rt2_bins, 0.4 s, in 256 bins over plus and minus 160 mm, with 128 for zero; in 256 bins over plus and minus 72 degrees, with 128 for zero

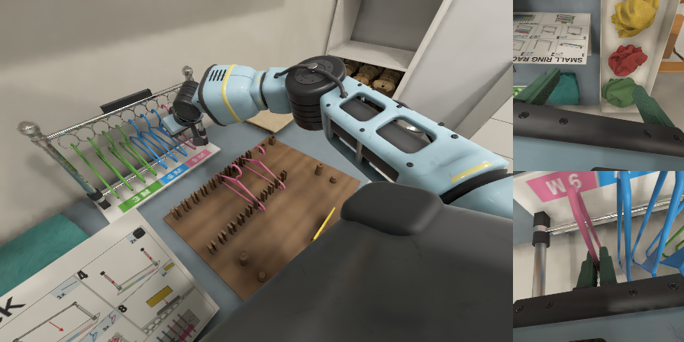R 788 -170 139, 63 15 -77, -23 97 0, 6. L 314 443 461, 0 0 -100, 0 100 0, 110. Base. Head -37 47. Camera 188 -48 538, 54 -41 -73, -61 -80 0

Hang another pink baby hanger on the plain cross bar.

0 128 128 128 128 128 128 205 128 128 128 128 128 128 0 128 128 128 128 128
